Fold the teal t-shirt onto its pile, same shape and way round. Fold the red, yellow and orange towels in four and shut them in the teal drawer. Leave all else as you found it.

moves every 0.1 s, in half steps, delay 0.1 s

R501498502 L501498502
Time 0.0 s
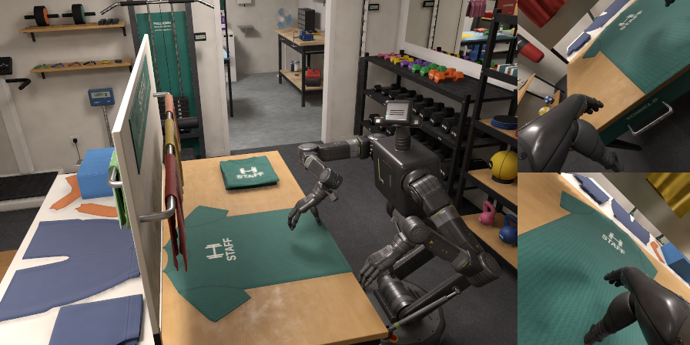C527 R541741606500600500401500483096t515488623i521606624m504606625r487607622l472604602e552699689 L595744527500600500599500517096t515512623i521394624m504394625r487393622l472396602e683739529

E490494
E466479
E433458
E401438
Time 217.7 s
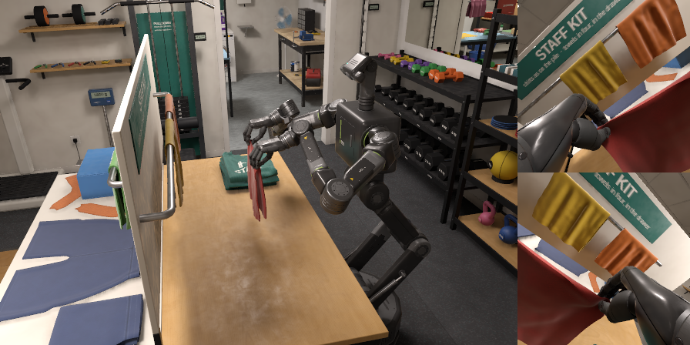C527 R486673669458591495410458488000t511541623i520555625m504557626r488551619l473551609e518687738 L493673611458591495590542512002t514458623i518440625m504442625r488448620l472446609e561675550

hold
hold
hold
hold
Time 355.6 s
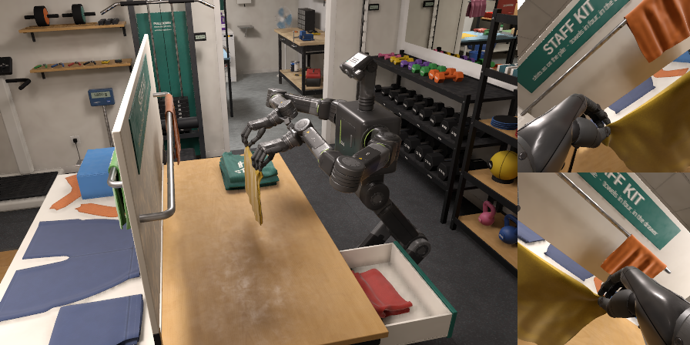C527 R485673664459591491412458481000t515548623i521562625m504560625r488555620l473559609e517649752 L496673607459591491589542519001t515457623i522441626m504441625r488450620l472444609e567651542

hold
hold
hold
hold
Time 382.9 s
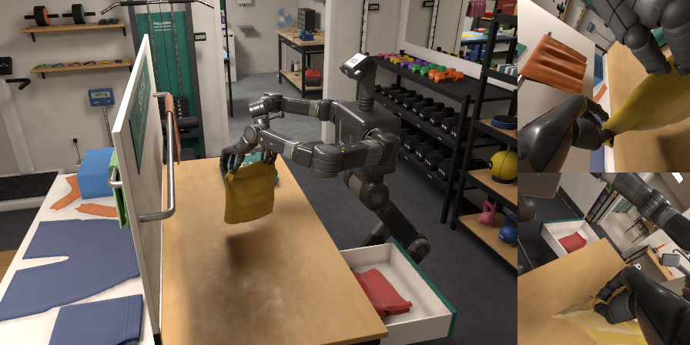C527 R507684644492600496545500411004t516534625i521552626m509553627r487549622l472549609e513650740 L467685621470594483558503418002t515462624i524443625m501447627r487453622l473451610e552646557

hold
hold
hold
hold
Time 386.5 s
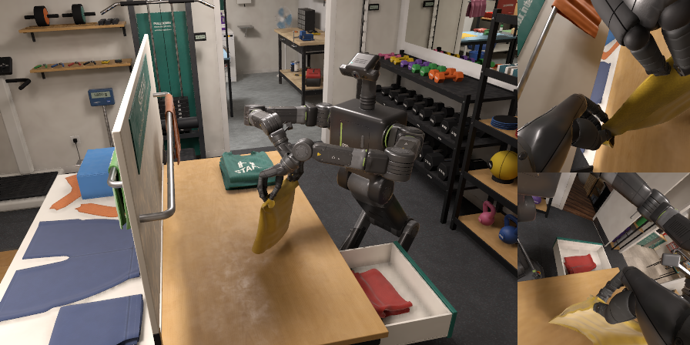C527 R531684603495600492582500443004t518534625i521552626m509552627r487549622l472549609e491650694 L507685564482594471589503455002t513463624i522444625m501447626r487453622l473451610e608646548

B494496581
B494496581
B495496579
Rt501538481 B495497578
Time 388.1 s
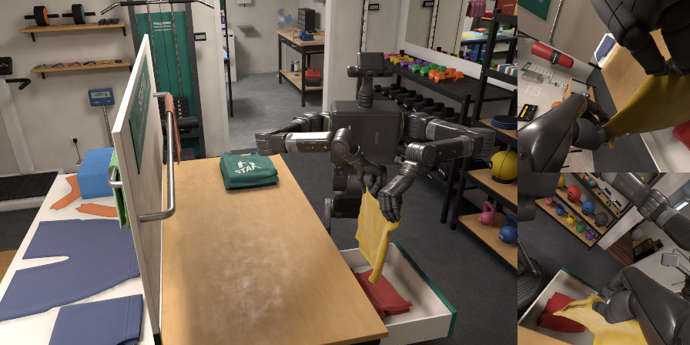C527 R594684575501600491599500513003t521535625i521552626m508551626r487548622l472549609e505650613 L603685530506594466596503527001t511463624i523446625m501447626r487453622l473451610e691646588

hold
hold
hold
hold
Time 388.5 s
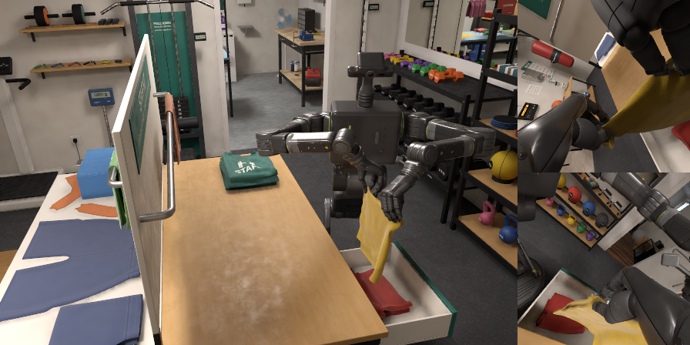C527 R595684575501600491599500513003t521535625i521552626m508551626r487548622l472549609e506650612 L603685530506594466596503527001t511463624i523446625m501447626r487453622l473451610e691646589

hold
R500498502 L500498502
R500498502 L500498502
hold
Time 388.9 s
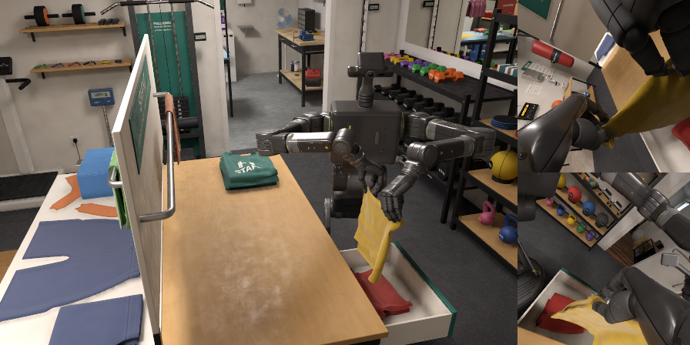C527 R595684575501600491599500513003t521535625i521552626m508551626r487548622l472549609e506650612 L603685530506594466596503527001t511463624i523446625m501447626r487453622l473451610e691646589

hold
E500502
E500517
E500542
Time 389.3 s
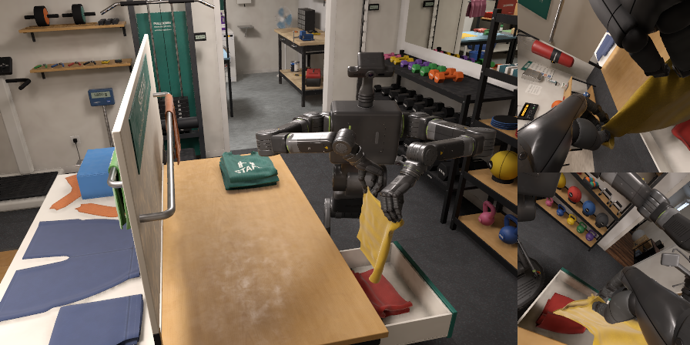C527 R595684575501600491599500513003t521535625i521552626m508551626r487548622l472549609e506650612 L603685530506594466596503527001t511463624i523446625m501447626r487453622l473451610e691646589

E500562
E500564
E500545
hold
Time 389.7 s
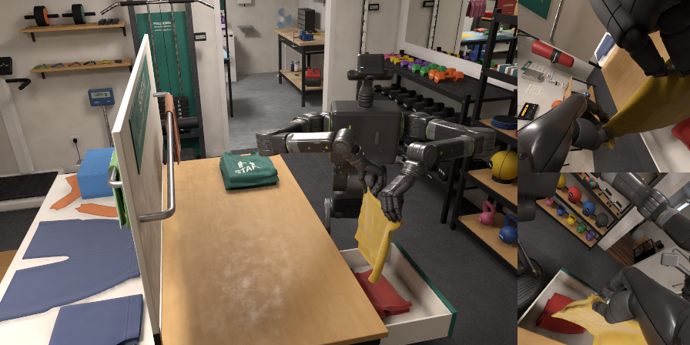C527 R595684575501600491599500513003t521535625i521552626m508551626r487548622l472549609e506650612 L603685530506594466596503527001t511463624i523446625m501447626r487453622l473451610e691646589

hold
hold
hold
hold
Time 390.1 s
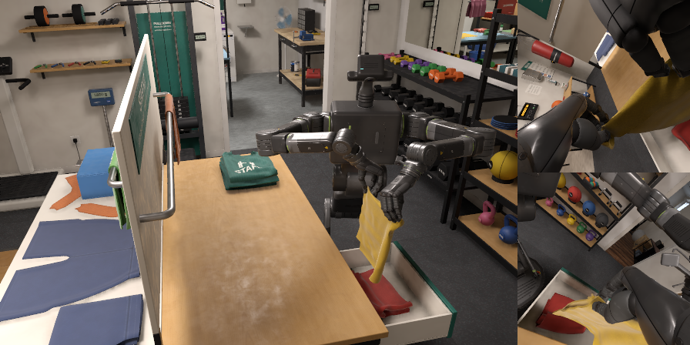C527 R595684575501600491599500513003t521535625i521552626m508551626r487548622l472549609e506650612 L603685530506594466596503527001t511463624i523446625m501447626r487453622l473451610e691646589

hold
hold
hold
R511502505 L510500503500500498500
R519506508 L521504505501500496500
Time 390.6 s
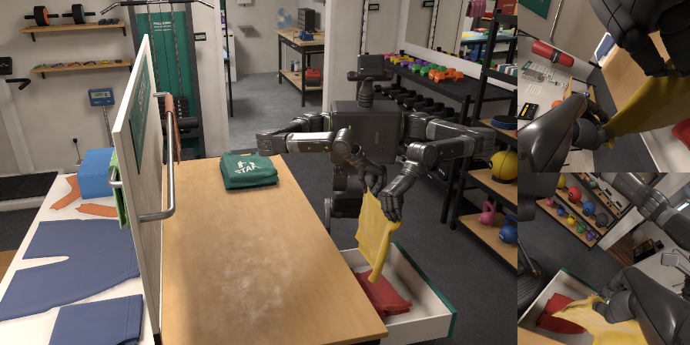C527 R595684575501600491599500513003t521535625i521552626m508551626r487548622l472549609e506650612 L603685530506594466596503527001t511463624i523446625m501447626r487453622l473451610e691646589

R528508511500498498500 L529508507501500494500
R531510510 L533510508501498492500
R536514512 L535512508501498490500
R538516513502500498500 L535514508503498490500
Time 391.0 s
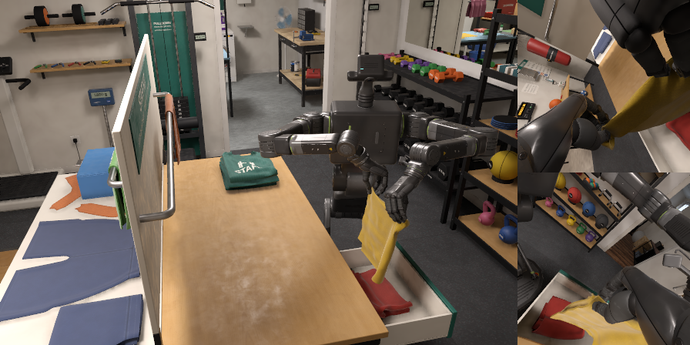C527 R600686576502600491599499514003t521535625i521552626m508551626r487548622l472549609e508651611 L608687531510594467596499527001t511463624i523446625m501447626r487453622l473451610e694646590

R538518513 L539516507503498490500
R538522511502498498500 L539520509503500488500
R540524513500498496500e521508487 L541522509503500488500
R542526513500498496500 L541524509503498488500
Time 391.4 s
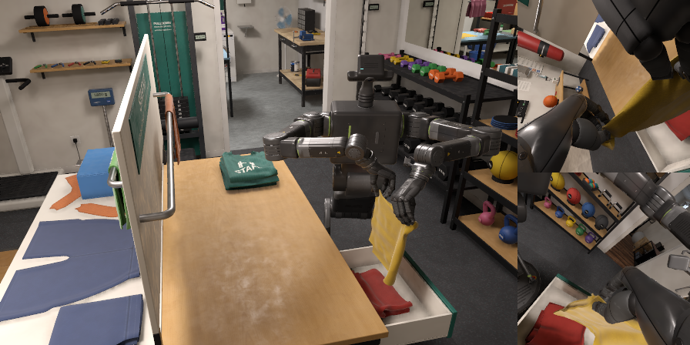C527 R607690578503600492599498514003t521535625i521552626m508551626r487548622l472549609e513653607 L616690533518593469596491528001t511463624i523446625m501448626r487453622l473451610e698646591

R540528513 L541526509502498486500
R538530513502500498500 L539528509502498486500
R536530512501500496500 L535528508503500488500e513502506
R536530512 L535530508503500488500e513500506
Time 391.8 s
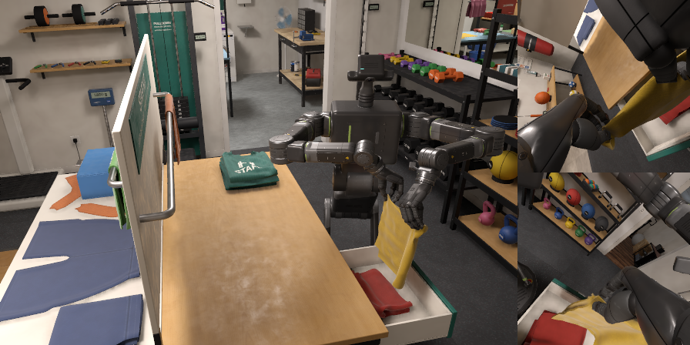C527 R616696580505600492599496515003t521535625i521553626m508551626r487548622l472549609e518655605 L625696535526592471594482529001t512463625i523446625m501448626r487453622l473451610e702647593

R532532512501500496500 L533530508501500488500
R530532512501500496500 L531532508501500490500
R526534511501500496500 L527532507503500490500
R525532509500500496500 L525532505503500490500m504513494
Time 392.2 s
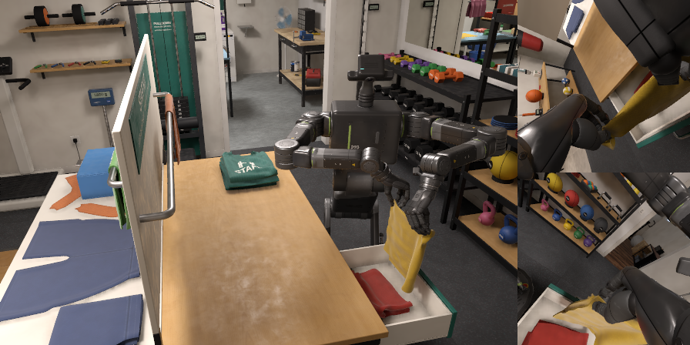C527 R623703581508599493599493515003t521535625i521553626m508551626r487548622l472549609e522659603 L632703536533590472593474528001t512463625i523446625m501448626r487453622l473451610e705648594

R521532509500500496500 L521530505501500492500
R517528510 L519526506501500492500
R513524508502500498500 L517522504501500492500m502514493
R511522507501500496500 L512520503
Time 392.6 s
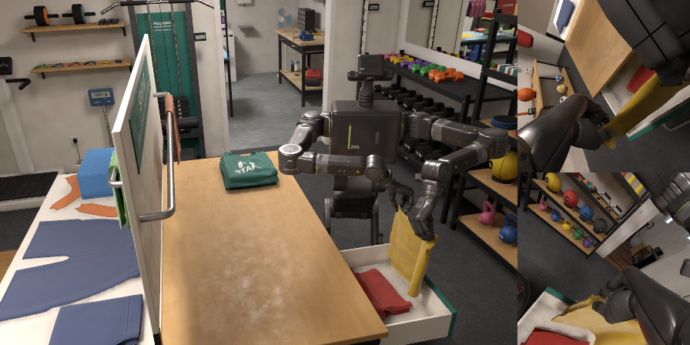C527 R628710582510599493598491515003t521535625i521553626m508551626r487548622l472549609e525664602 L637709537539588474591468528001t513463625i523446625m503448627r487453622l473451610e706650595

R507514505e502506500 L508512501500500496500
L502504502
hold
hold
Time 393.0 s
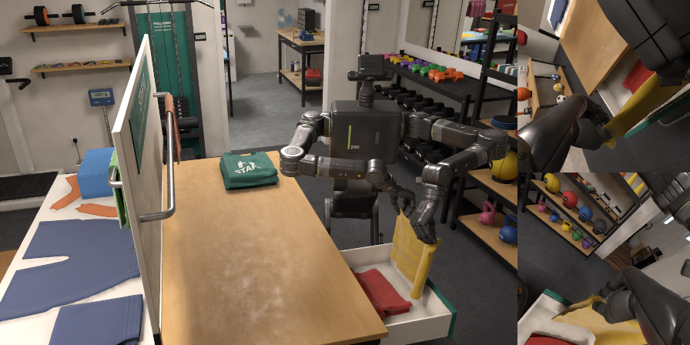C527 R630713583512599494598489515003t521535625i521553626m508551626r487548622l472549609e526665602 L639713538541587474590466527001t513463625i523446625m503448627r487453622l473451610e706651595

hold
hold
hold
hold
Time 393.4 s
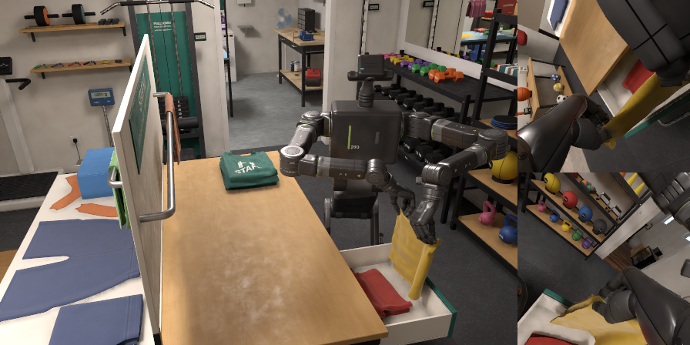C527 R630713583512599494598489515002t521535625i521553626m508551626r487548622l472549609e526665602 L639713538541587474590466527001t513463625i523446625m503448627r487453622l473451610e706651595

hold
hold
hold
hold
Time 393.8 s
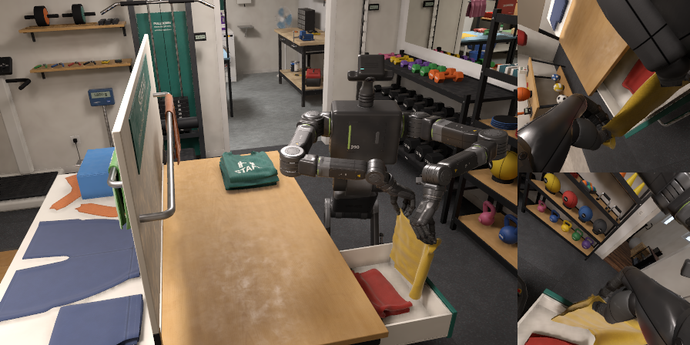C527 R630713583512599494598489515002t521535625i521553626m508551626r487548622l472549609e526665602 L639713538541587474590466527001t513463625i523446625m503448627r487453622l473451610e706651595

hold
hold
hold
hold
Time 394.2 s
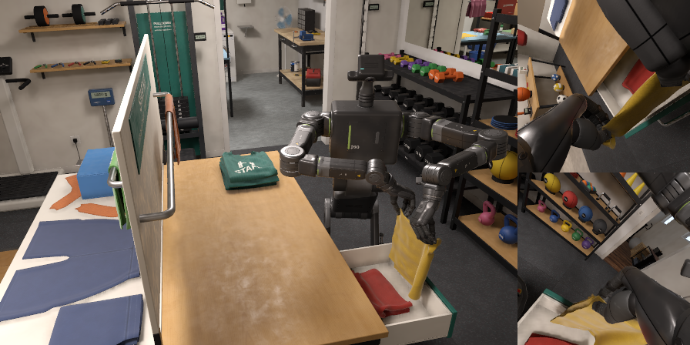C527 R630713583512599494598489515002t521535625i521553626m508551626r487548622l472549609e526665602 L639713538541587474590466527001t513463625i523446625m503448627r487453622l473451610e706651595

hold
hold
hold
hold
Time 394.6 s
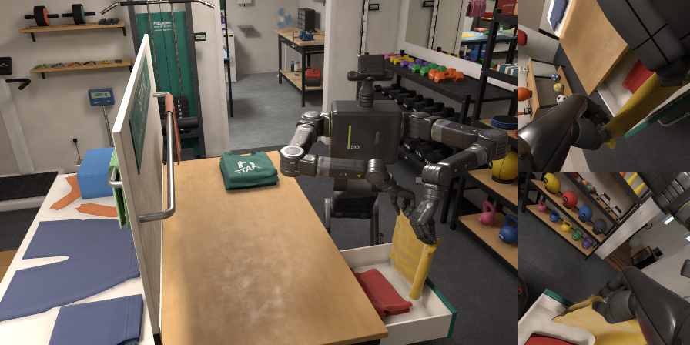C527 R630713583512599494598489515002t521535625i521553626m508551626r487548622l472549609e526665602 L639713538541587474590466527001t513463625i523446625m503448627r487453622l473451610e706651595

hold
hold
hold
hold
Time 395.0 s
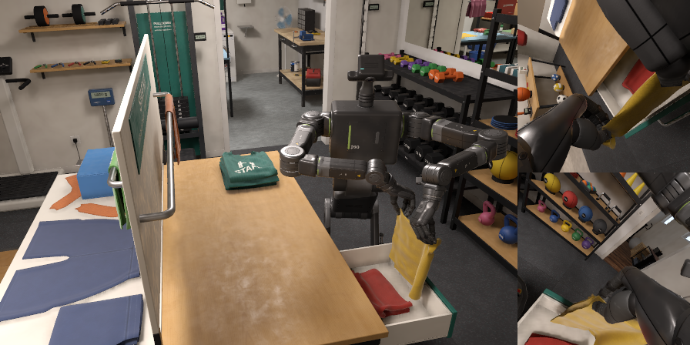C527 R630713583512599494598489515002t521535625i521553626m508551626r487548622l472549609e526665602 L639713538541587474590466527001t513463625i523446625m503448627r487453622l473451610e706651595

hold
hold
R497506504 L498504500
R497514504 L498512500
R497520504 L498518500
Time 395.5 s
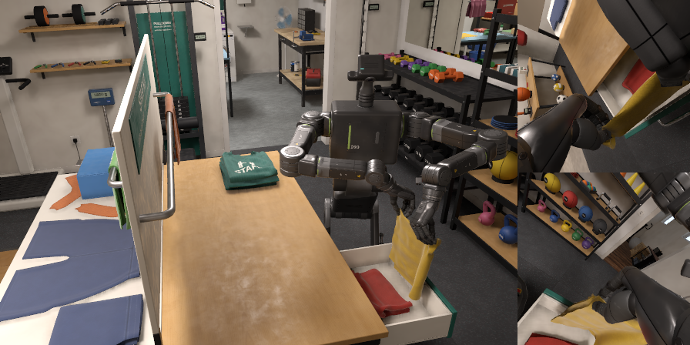C527 R630714583512599494598489515002t522535625i521553626m508551626r487548622l472549609e526665602 L639714538541587474590466527001t513463625i523446625m503448627r487453622l473451610e706651595

R496520502 L496518499
R492520503 L492518499
R488518501 L488518499500500502500
R482518502 L484516498498500502500e489506493
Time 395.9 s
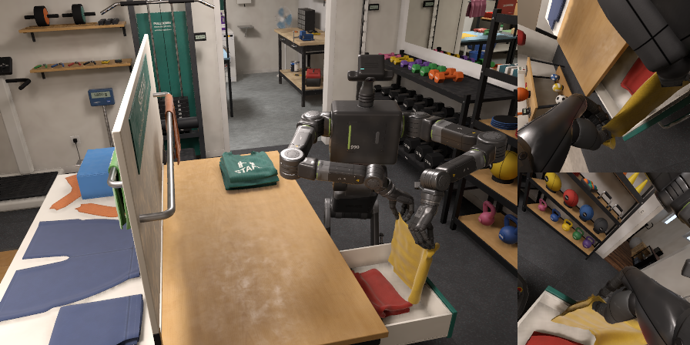C527 R629719583512599494598489515002t522535625i521553626m508551626r487548622l472549609e526668602 L638718538541587474590466527001t513463625i523446625m503448627r487453622l473451610e705654594

R476520499 L477516495498500502500e485504492
R471520497 L471518493498500502500
R469520498 L469518494499500504500
R468524498500500502500 L469520494
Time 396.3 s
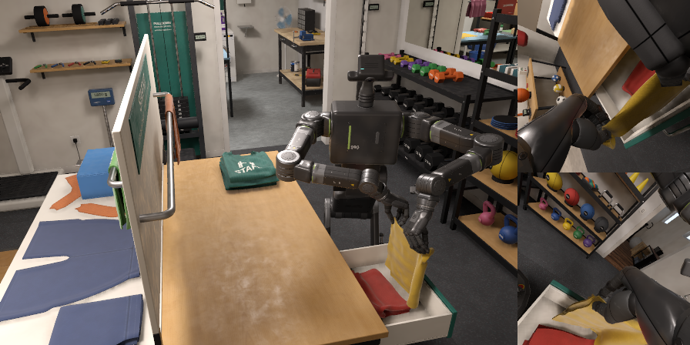C527 R624723581512599494598489515002t522535625i521553626m508551626r487548622l472549609e523671604 L633722536539588474591468528001t513463625i523446625m503448627r487453622l473451610e702655593

R469524498 L471520493499500504500
R471524497499500504500 L471522495499500504500
R472526499 L473524495499500504500
R472528499500500504500 L473524495497500504500
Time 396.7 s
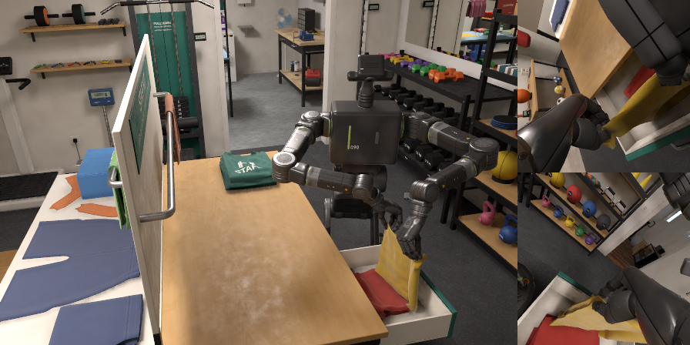C527 R618728580510599493598491515002t522535625i521553626m508551626r487548622l472549609e519673606 L627727535537589474591471528001t512463625i523446625m503448627r487453622l473451610e698658590

R469530498500500504500 L473526493497500504500
R471528497499500504500e489504507 L471526493499500504500
R469530498499500504500 L471526493499500506500
R469528498499500504500 L471526495
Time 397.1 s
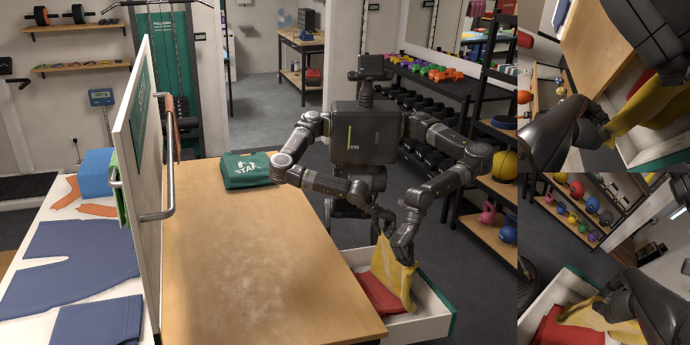C527 R612734579507599492599494516002t522535625i521553626m508551626r487548622l472549609e516675608 L621733534534590473592474528001t512463625i523446625m503448627r487453622l473451610e693662589

R469530498500500504500 L473528495499500504500
R471528497500500504500 L473526495499500506500
R471530497499500504500 L473526493497500506500
R471528497499500506500 L473526493497500506500
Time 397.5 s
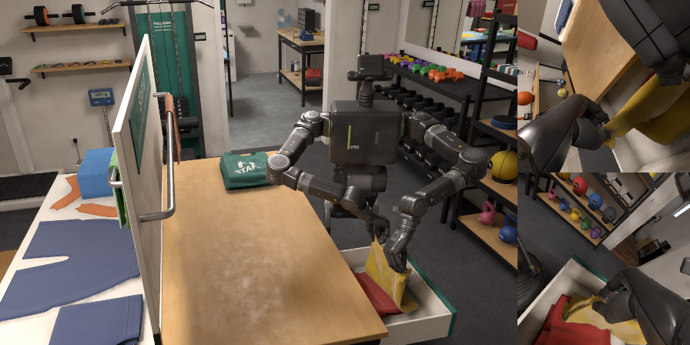C527 R606740577505600492599497516002t522535625i521553626m508551626r487548622l472549609e514678610 L615739532530591472593478528001t512463625i523446625m503447627r487453622l473451610e689667588

R471526497499500506500 L475526495499500506500e475516495
R474526499499500506500 L475524495499500506500
R474526499499500506500 L475522495497500506500
R474526499 L477522495497500506500
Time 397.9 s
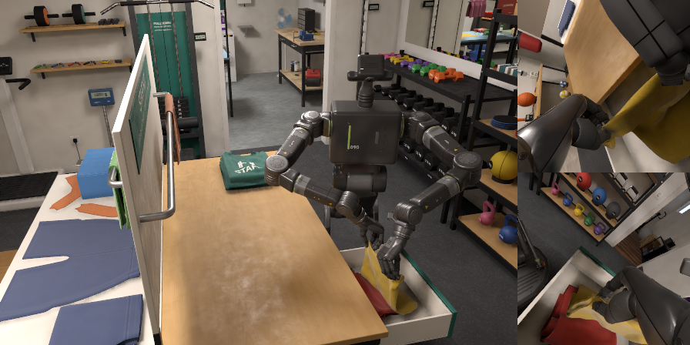C527 R600746576501600491599501516002t522535625i521553626m508551626r487548622l472549609e512679611 L609745531526592471594482529001t512463625i523446625m503447627r487453622l473451610e684670587

R476524499500500504500 L477520495497500506500
R478522499501500506500 L479518496497500506500
R478522499499500506500 L479518496499500506500
R478520499499500506500e496498502 L481518496499500506500
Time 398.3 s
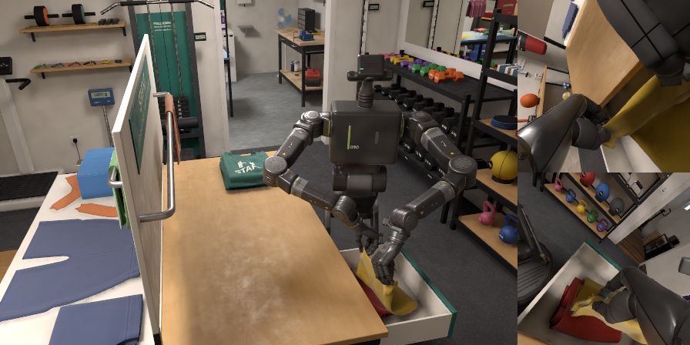C527 R595751575497600491599504516002t522535625i521552626m508551626r487548622l472549609e511681613 L604750530522593470595486529001t512463625i523446625m503447627r487453622l473451610e681675587

R480518500e496498502 L483516496499500506500
R482516500499500504500 L485516496499500506500
R484516500 L485514496499500504500
R484514500500500504500 L488512497497500504500
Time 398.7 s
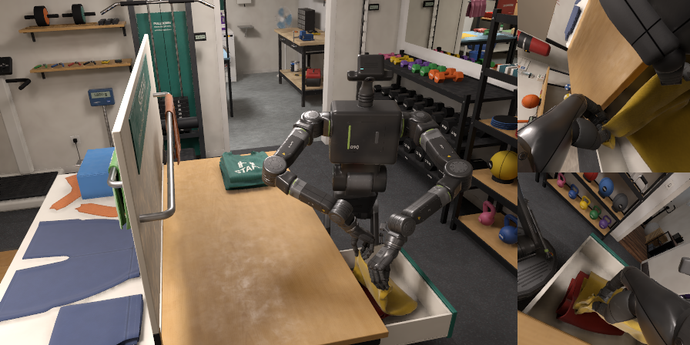C527 R591755574495599489598507516002t522535625i521552626m508551626r487548622l472549609e510681613 L600754529519593470595490529001t512462625i523446625m503447627r487453622l473451610e677678587

R486512502500500504500 L490510499
R492508503 L496504499
L500498498500500502500
hold
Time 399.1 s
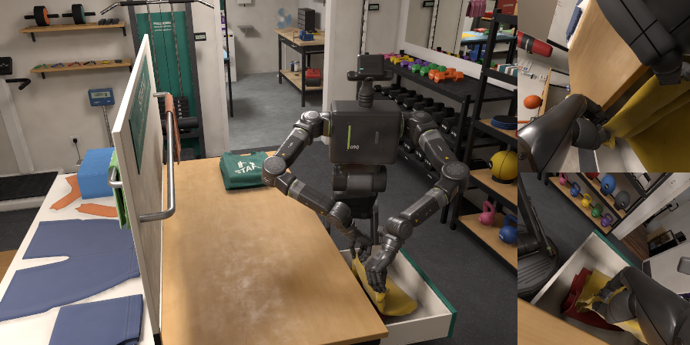C527 R589757574493599489598509516002t522535625i521552626m508551626r487548622l472549609e510682614 L598756528517593469595492529001t512462624i523446625m503447627r487453622l473451610e675680588

hold
hold
R505500505 L506498501
R511500507 L512498503498500502500
R515502506 L517498504499500504500
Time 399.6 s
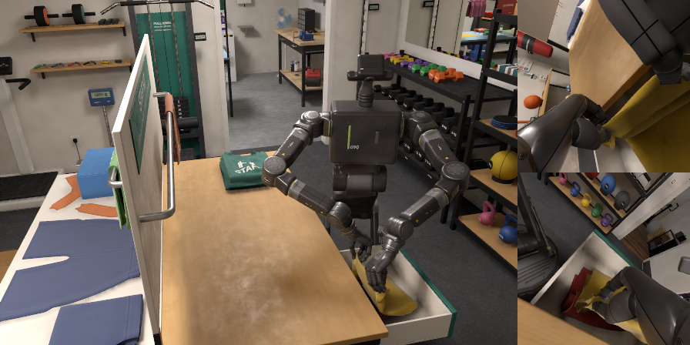C527 R589757574493599489598509516002t522535625i521552626m508551626r487548622l472549609e510682614 L598756528516594469596493529001t512462624i523446625m503447627r487453622l473451610e675680588

R515502506 L521500504499498504500
R517502508500500502500 L521500505499500506500
R519502510 L521500505499500506500
R521502509 L521500505499500506500
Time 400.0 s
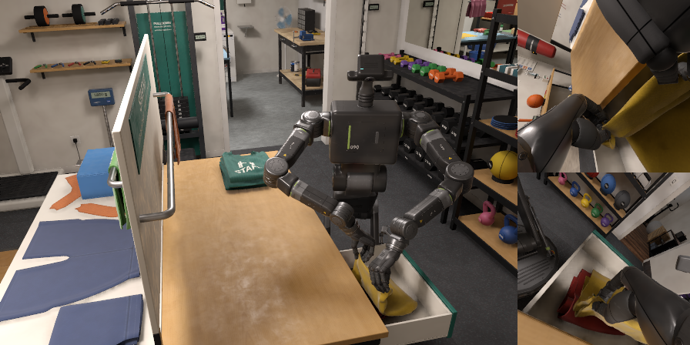C527 R592758574493599489598509516002t522535625i521552626m508551626r487548622l472549609e512682613 L601757529513594468596496529001t512462624i523446625m503447627r487453622l473451610e680681589

R521504509500502502500 L523500505499500506500
R521506509 L525500505499500506500
R523504509498500502500 L527502507499500506500
R525504509 L529504507499500506500e529500508
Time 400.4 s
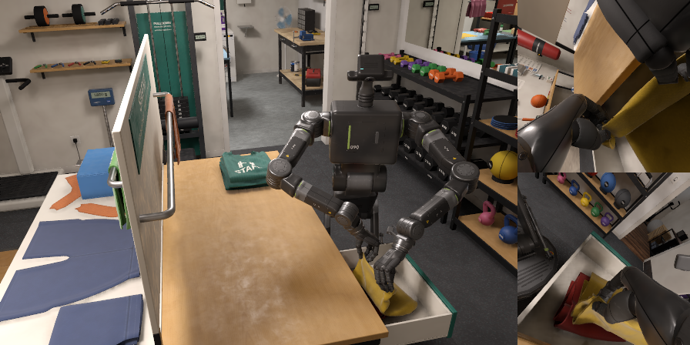C527 R597759575492599489598510515002t522535625i521552626m508551626r487548622l472549609e515683611 L606757530509594467596501529001t512462624i523446625m503447627r487453622l473451610e686682590

R529504510500500502500 L529504507499500506500e527498507
R529506510500500502500 L531502506
R532506512500500502500 L533502508499500504500
R532508512500500502500 L535504508499500504500
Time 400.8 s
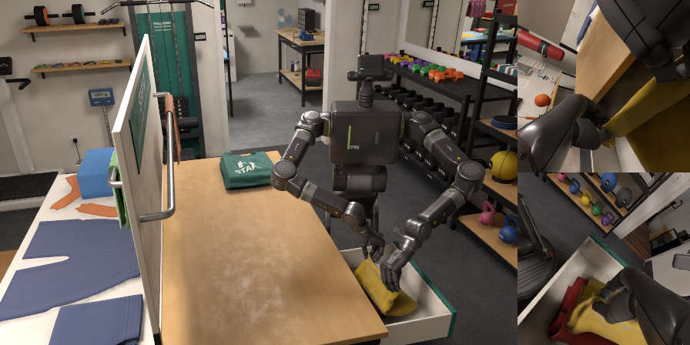C527 R602760577490599489598511515002t522535625i521552626m508551626r487548622l472549609e519684609 L611758531506594466596505529001t512462624i523445625m503447627r487453622l473451610e692682592

R529508510500500502500e529500486 L533504508499498504500
R528508511498500502500 L529504507499498504500
R523508509498500502500m497489494 L525506505499500504500
R515510508500500502500 L517506504
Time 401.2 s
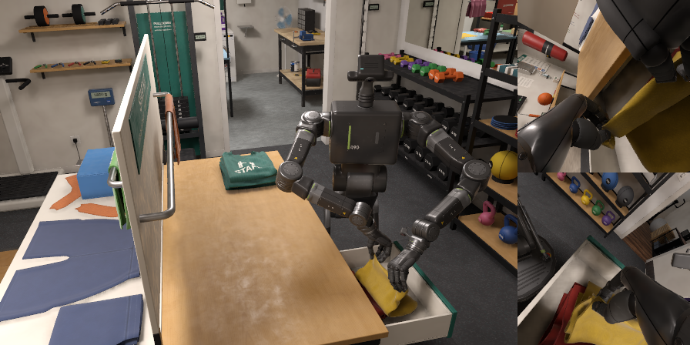C527 R609762578489599488598513515002t522535625i521552626m508551626r487548622l472549609e524684607 L618760533503594465595508529001t512462624i523445625m503447627r487453622l473451610e698683595

R509510507500500502500 L513508504500500504500
R503512506 L506510503
R499516504500500502500 L502512502
R499518504 L498512500498500500500
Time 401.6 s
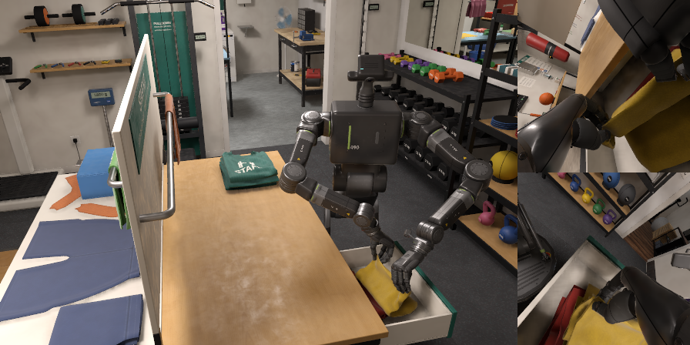C527 R611764579488599488598514515002t521535625i521552626m507551626r487548622l472549609e527685606 L620762533501594465595510529001t512462624i523445625m503447627r487453622l473451610e700684596

R499518504500500502500 L498514500498500502500
R497518504 L498516500
R496518502 L498516500
R496516502 L496514500
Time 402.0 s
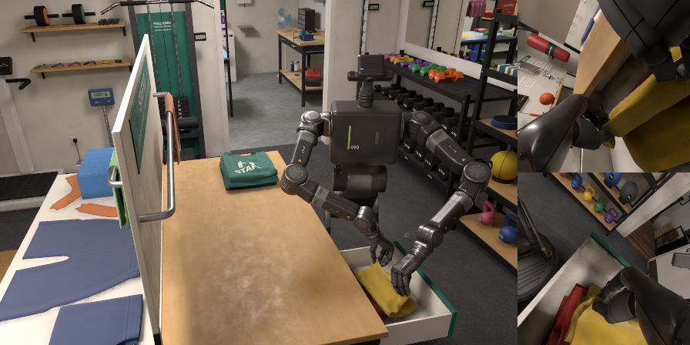C527 R611768579487598488598515516002t521535625i521552626m507551626r487548622l472549609e528687607 L620766533500594465595511529001t512462624i523445625m503447627r487453622l473451610e699686597

R494514503 L496512500
R495510505
hold
R499500504
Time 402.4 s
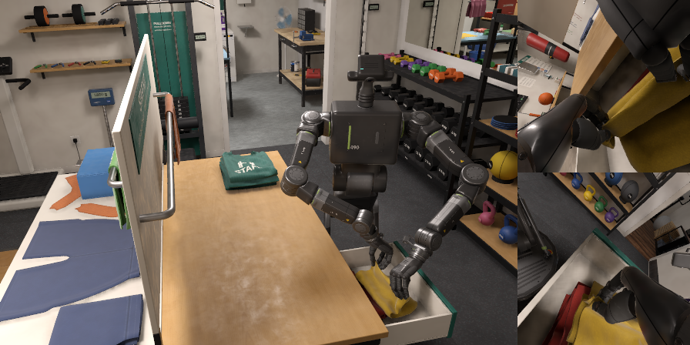C527 R610771578487598488598515516002t521535625i521552626m507551626r487548622l472549609e529689607 L619769533500594465595511529001t512462624i523445625m503447627r487453622l473451610e697688596

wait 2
Rt498533485i498481492m498491495r500502501l499503501 Lt507469485i497513494m501511494r500497500l499498500
Rt496513495i500499499m498506499r500509501l497511502 Lt504490495i498498499m501496498r499488501l497487502
Rt494488499i500520500m498521500r499527502l498524501 Lt503515500i499481501m501477500r498472501l498474501
R500498504t494479500i500525500m499524501r499528500l501530499 Lt504525500i499478500m501475498r499470500l500475500
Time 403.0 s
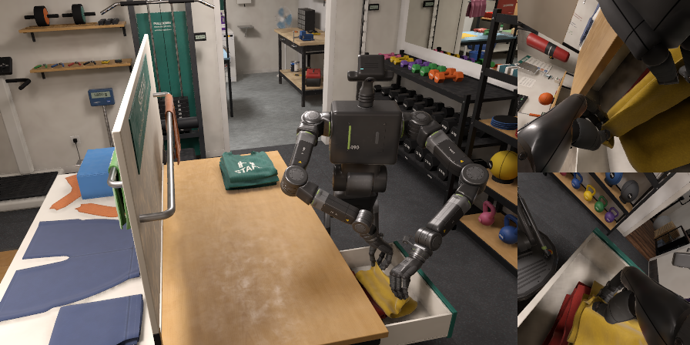C527 R610771578487598488598515516005t521535625i521555627m505555625r487553622l470556611e529689607 L619769533500594465595511529005t512461624i522442625m503443627r487446623l471443611e697688596

Rt495475499i499524498m499520499r501520499 L500498502t503529501i499477500m501478498r501479499l501483499
Rt498484500m499513499r501509498l503511499 Lt501517500i499488499m500491498r502490498l501490499
Rt499495500i500505499r501505499l501504499 Lt500505500i500496500r501497499l502493499
R498498502m500503500 Li500501500
